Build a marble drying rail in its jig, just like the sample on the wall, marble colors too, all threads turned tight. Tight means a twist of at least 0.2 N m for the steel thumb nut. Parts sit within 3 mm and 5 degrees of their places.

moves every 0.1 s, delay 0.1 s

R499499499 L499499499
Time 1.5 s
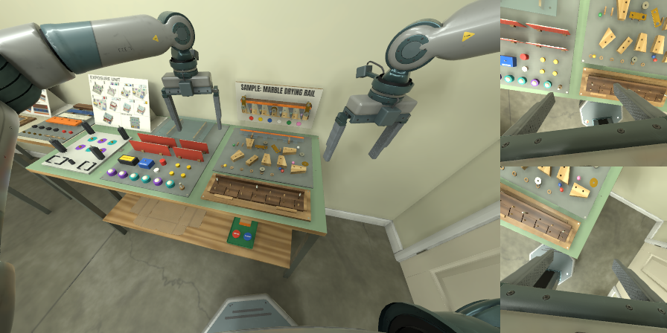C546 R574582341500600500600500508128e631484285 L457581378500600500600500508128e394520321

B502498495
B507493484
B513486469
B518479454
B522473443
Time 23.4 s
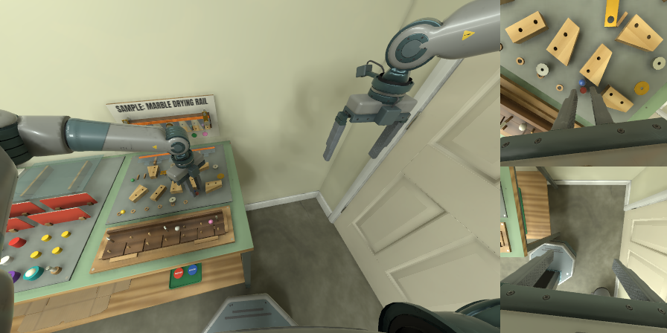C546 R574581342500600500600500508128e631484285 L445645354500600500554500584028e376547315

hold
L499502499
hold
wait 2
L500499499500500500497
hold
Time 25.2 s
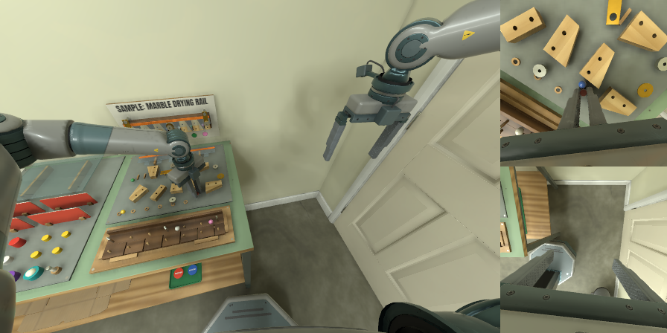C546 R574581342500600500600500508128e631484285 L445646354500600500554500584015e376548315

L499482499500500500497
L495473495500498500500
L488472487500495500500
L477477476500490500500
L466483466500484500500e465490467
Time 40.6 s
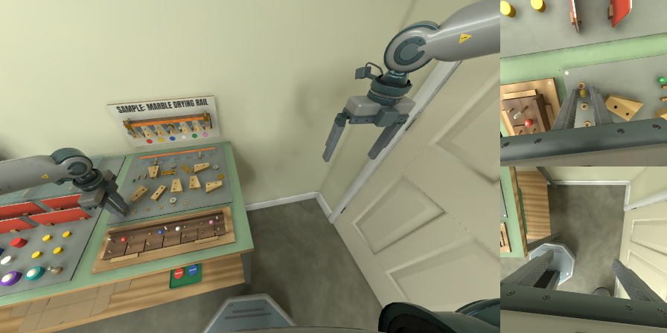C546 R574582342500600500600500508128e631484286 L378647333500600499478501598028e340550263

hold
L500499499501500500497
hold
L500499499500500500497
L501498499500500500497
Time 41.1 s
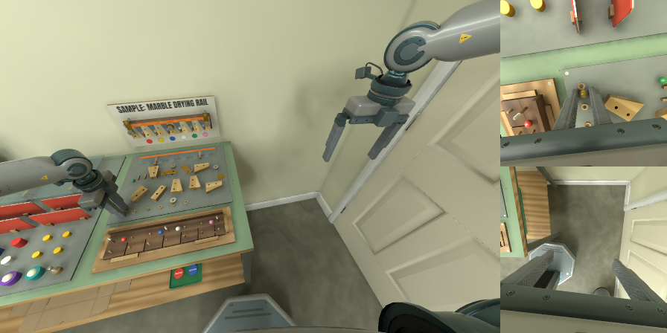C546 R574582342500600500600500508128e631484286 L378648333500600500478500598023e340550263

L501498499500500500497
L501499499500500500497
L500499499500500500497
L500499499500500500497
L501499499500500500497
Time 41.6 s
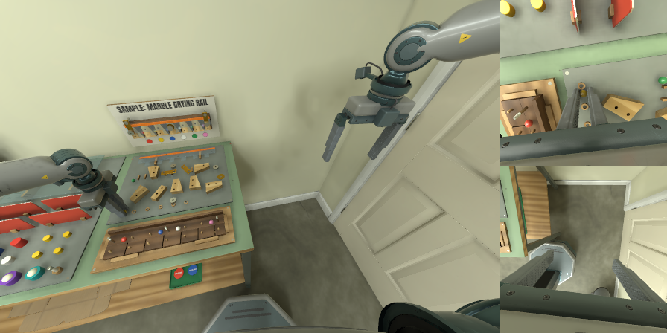C546 R574582342500600500600500508128e631484286 L378648333500600500478500598015e340550263

L501499499500500500497
hold
L501499499500500500497
L500497500
L500487500500500500497e501494501
L502476498e500489498
L511467491e499491495
L523465482e498493492
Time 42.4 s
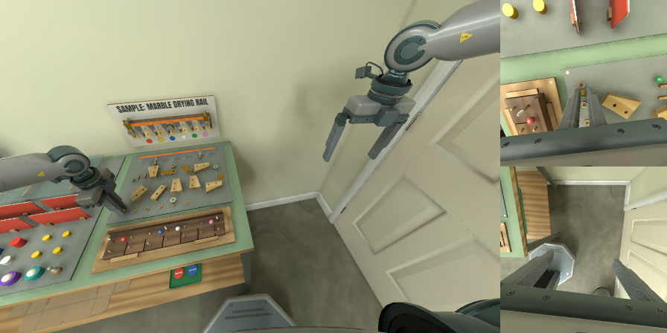C546 R574582342500600500600500508128e631484286 L379642332500600500478500598015e339547261

L537469470e498493492
L549476461
L555484456
L556492455
L548501462
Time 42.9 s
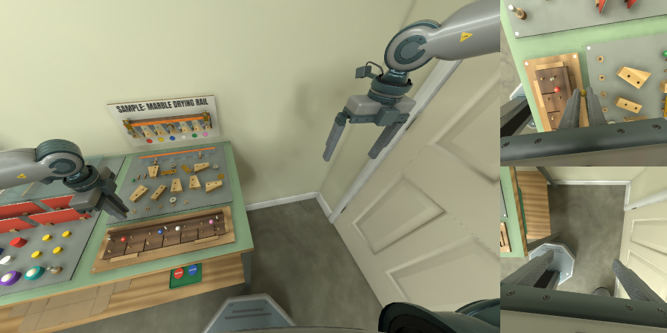C546 R574582342500600500600500508128e631484286 L400630316500600501478499598015e339545260

L537508470
L521518483e505504515
L510524492e504506512
L503520497e502506507
Le501502504
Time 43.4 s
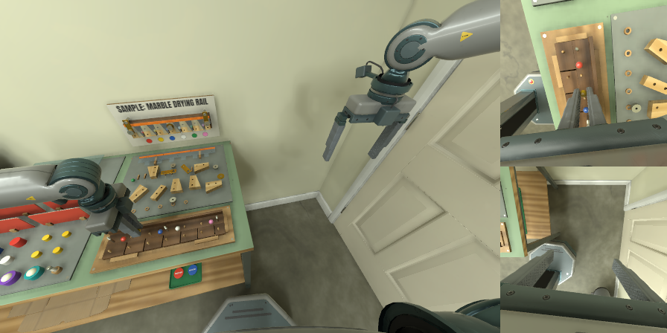C546 R574581342500600500600500508128e631484286 L410637308500600500478500598015e341546265

hold
hold
hold
L500505499500501500500
L500510499
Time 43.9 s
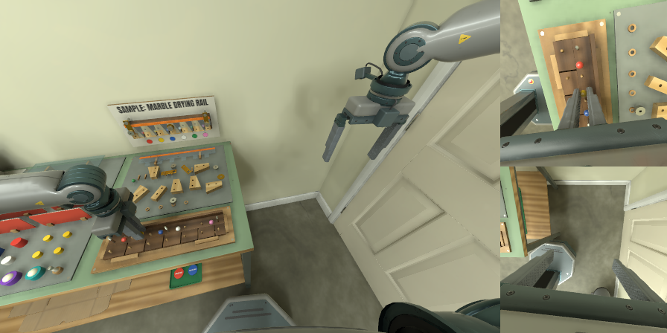C546 R574582342500600500600500508128e631484286 L410639308500600500478500598015e341548266

L500511499
L500508499
hold
hold
hold
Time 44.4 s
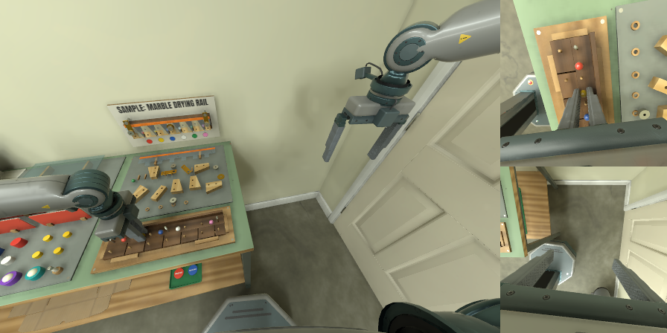C546 R574582342500600500600500508128e631484286 L410643308500600500479501598015e341549266

L501499499500500500513
hold
hold
hold
L500490499
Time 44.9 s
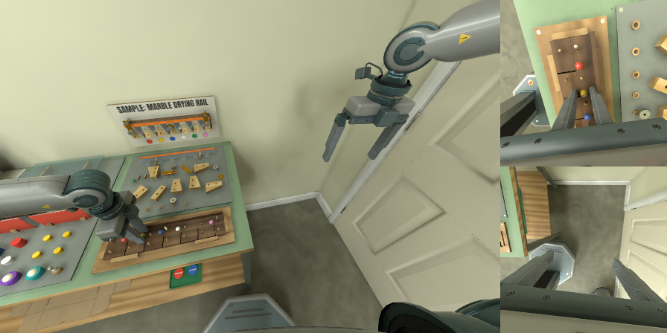C546 R574582342500600500600500508128e631484286 L410643308500600499479501598028e341549266

L500473499
L496464505
L490469515
L481482529
L472495544e503494508
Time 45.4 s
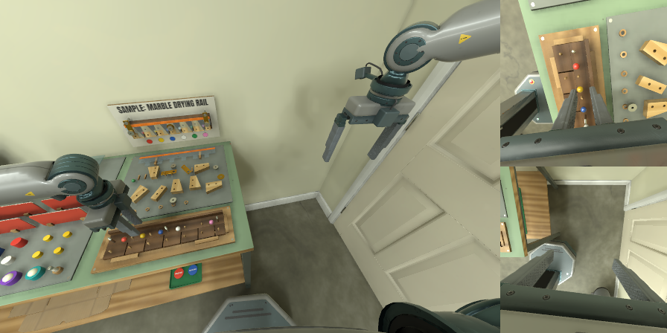C546 R574582342500600500600500508128e631484287 L405632316500600500479501598028e340545264

L465503553e506495515
L463506557
L463506558501500501500
L462506558
L462505558
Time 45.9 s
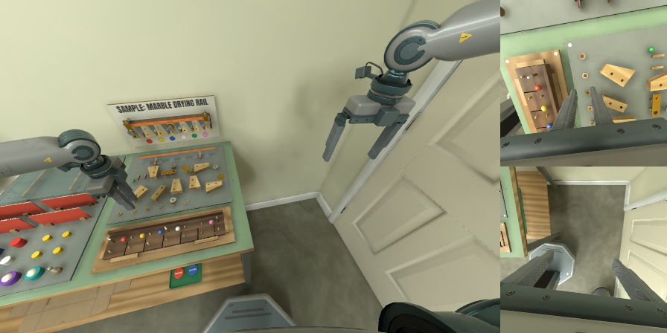C546 R574582342500600500600500508128e631484286 L390634339501600499479501598028e343544272

L462506558e515501532
L463506558e517500533
L463506558e520502536
L466509552e521508536
L473514543e520512532
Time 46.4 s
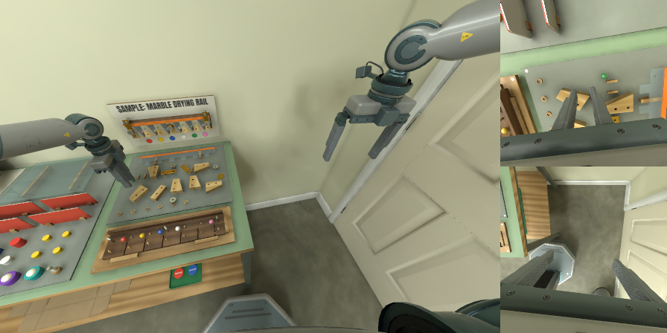C546 R574582342500600500600500508128e631484286 L373637365501600499479501598028e351545287

L482516528e516510524
L491510514e509507513
Le504503506
hold
hold
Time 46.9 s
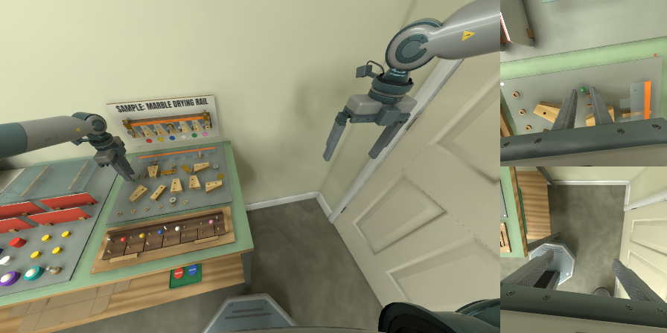C546 R574582342500600500600500508128e632484285 L368641373500600500479500598028e355547292

hold
hold
L501507499501500500500
L501514498
L501516497
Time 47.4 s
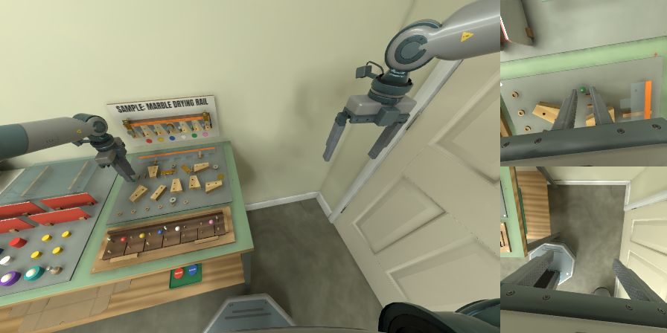C546 R574582342500600500600500508128e631484286 L368644373500600500479500598028e355549292

L501512498
L501506499
hold
hold
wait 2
L500499499500500500497
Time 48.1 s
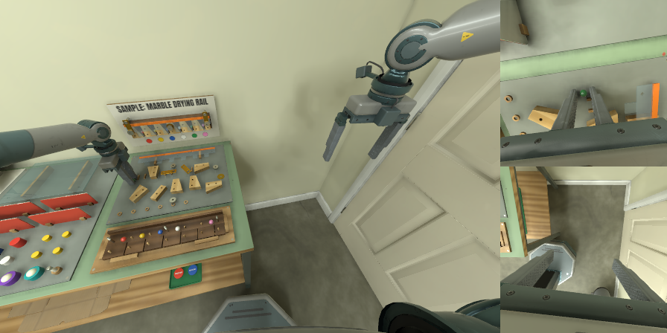C546 R574582342500600500600500508128e631484286 L368647372500600500479500598028e355550293

hold
L500499499500500500497
hold
L501499499500500500497
hold
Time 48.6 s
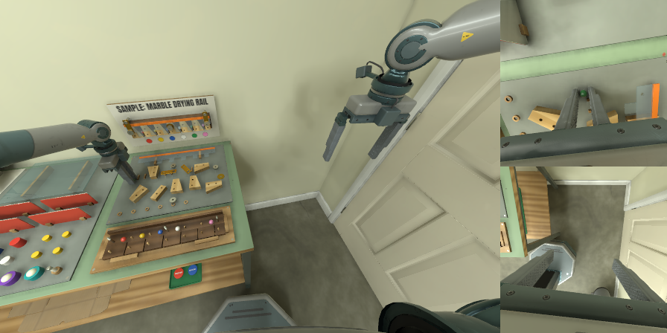C546 R574582342500600500600500508128e631484286 L368647372500600500479500598019e355550293

L501499499500500500497
hold
L500498499500500500497
hold
L500496499500500500497
L501487499
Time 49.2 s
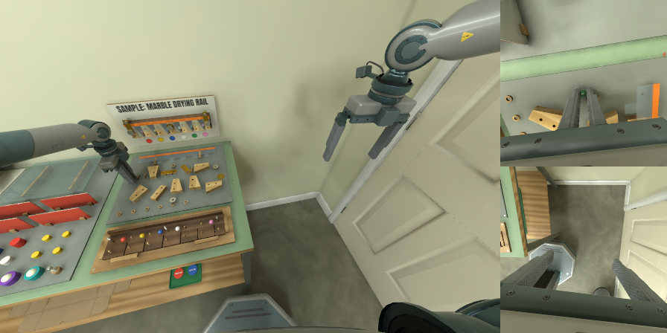C546 R574582342500600500600500508128e631484286 L368647372500600500479500598015e355550293

L503477498501500500497
L511473493
L522475485
L537481475
L549487467e495488491
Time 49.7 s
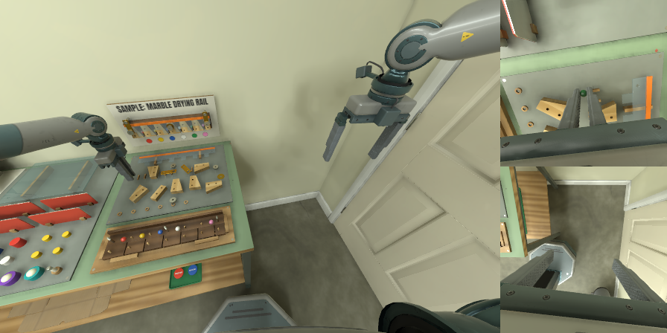C546 R574582342500600500600500508128e632484286 L375637368500600501479499598015e352545288

L555492462
L557493461499500500500
L558493461
L558493461
L558494461
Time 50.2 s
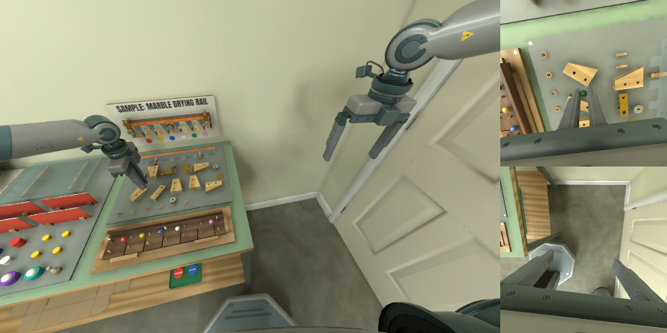C546 R574582342500600500600500508128e631484286 L398634353499600501479499598015e351542286

L558494461e510492514
L558494461
L558493461
L559493461
L558493462
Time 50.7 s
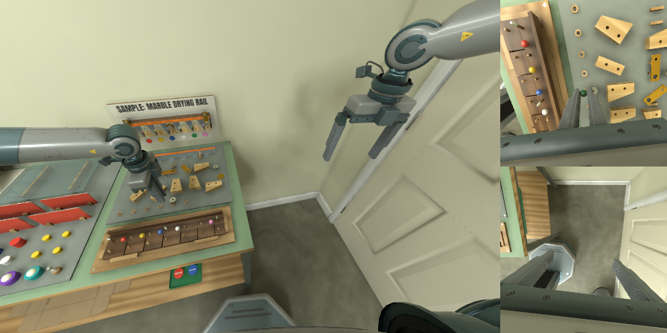C546 R574582342500600500600500508128e631484286 L427631334499600501479498598015e356539294

L558494461e529494534
L556495462e535494537
L547501468e534499534
L536510475e527507528
L520521485e517516518
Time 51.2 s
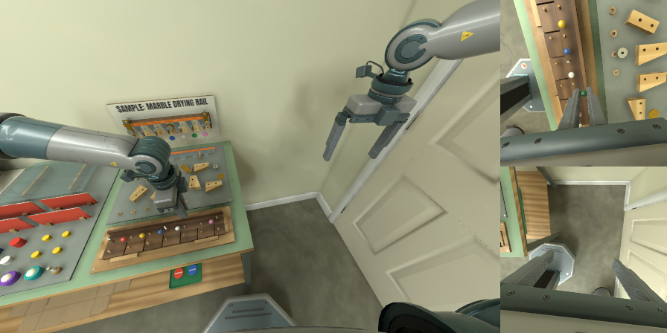C546 R574582342500600500600500508128e631484286 L448630320499600501479499598015e370537309

L508526493e508520510
L501520497e503516504
L500509499
L500502499
hold
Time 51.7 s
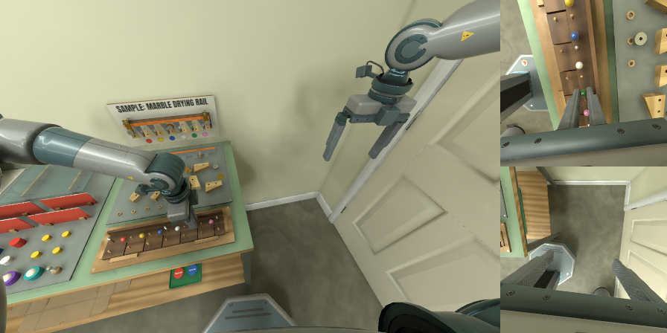C546 R574582342500600500600500508128e631484286 L452638318500600501479499598015e373543312

hold
L500505499
L500510499
L500511499
L499508499
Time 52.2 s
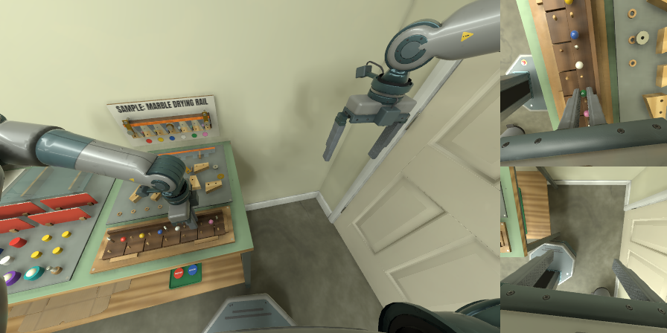C546 R574582342500600500600500508128e631484286 L452641318500600500479500598015e373545312

hold
L500501499
hold
hold
L500499499500499500514
hold
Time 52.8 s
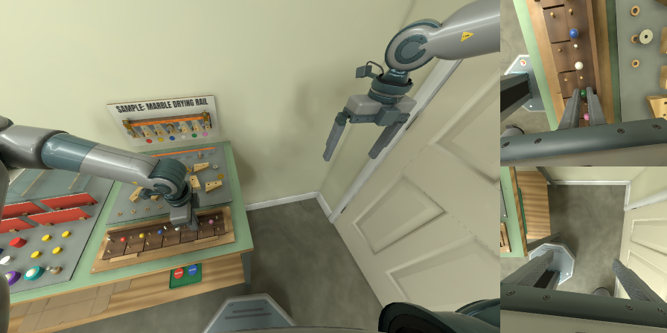C546 R574582342500600500600500508128e631484286 L452642318500600500478499598020e373546313

hold
hold
L499490499
L499473499
L500468499500501500500e498476496
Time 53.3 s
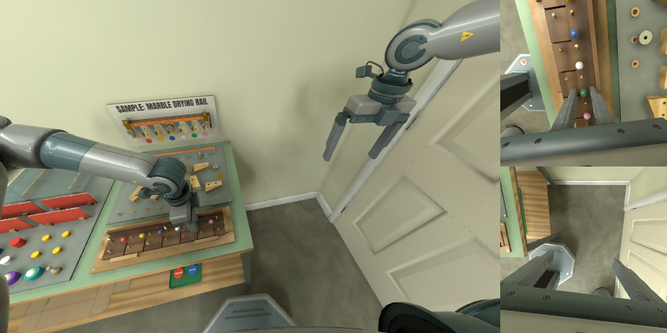C546 R574582342500600500600500508128e631484286 L452639317500600500478500598029e372544312

L500478499
L500491499
L500498499500500500500
hold
hold
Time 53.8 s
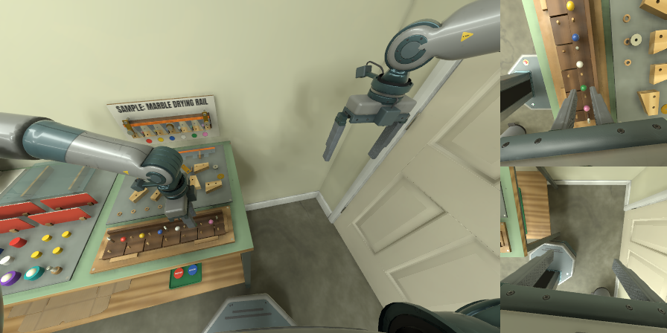C546 R574582342500600500600500508128e631484286 L452633318500600500479499598029e372539311

L491494506500503500540
L480490515500506500540
L465493526500510500535
L455500533500513500500
L449505538500515500500e472503471
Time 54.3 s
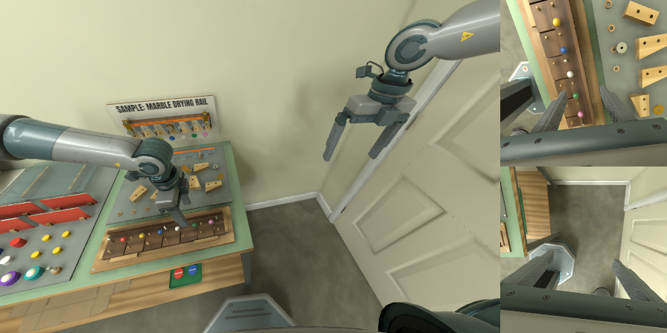C546 R574582342500600500600500508128e631484286 L439632328500600500492500600082e364538303

L447507540501516500500e477503474
L448508541501516500500
L448508540501516501500
L448507540501516501500
L449508539501516501500
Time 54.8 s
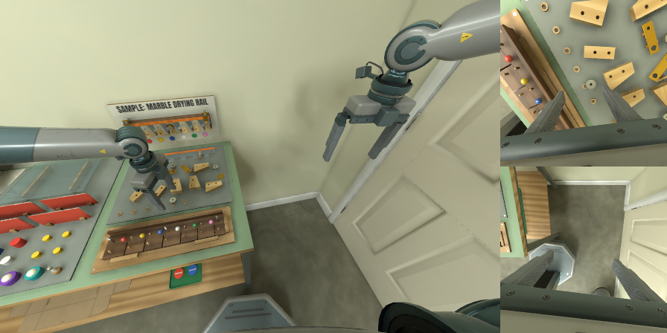C546 R574582342500600500600500508128e631484286 L418635345500600500515500599082e355541293

L457513533500513500500
L468517525500510500500
L482513514501506501500
hold
L499500500501501501500
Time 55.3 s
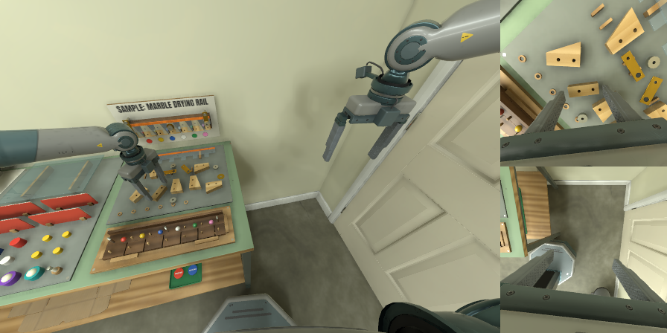C546 R574582342500600500600500508128e632484286 L404641355500600500529500596082e355545292

hold
hold
L500504499e503499504
L501508499
L501509499
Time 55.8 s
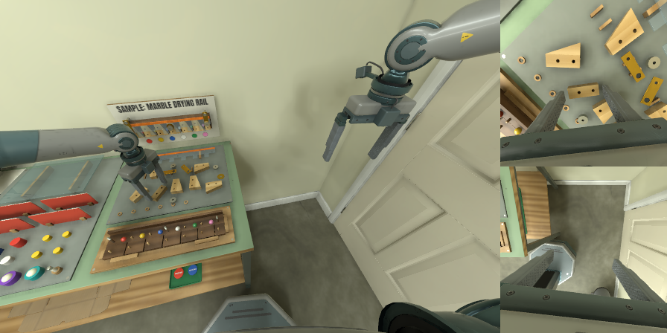C546 R574582342500600500600500508128e631484286 L405643355500600500529500596082e355544293

L501507498
hold
L500501499
hold
hold
hold
